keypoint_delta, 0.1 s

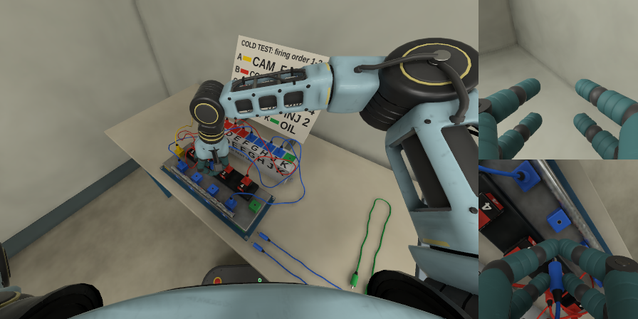R -82 399 279, -12 99 1, -95 -11 -29, 0, tips 19 -5 130, 19 6 130, -19 10 130, -19 -14 131. L -424 -51 354, 11 -75 65, 47 62 63, 30, tips 19 23 131, 19 -24 131, -19 -24 131, -19 23 131. Base. Head -2 52. Camera 1399, 0 79 61, 100 0 0

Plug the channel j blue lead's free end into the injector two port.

R445529495503495545504499542t500509495i500486492m500484493r500518492 L500500500502503503498497497t500501500i500500500m500500500r500500500 B500500500 E500500
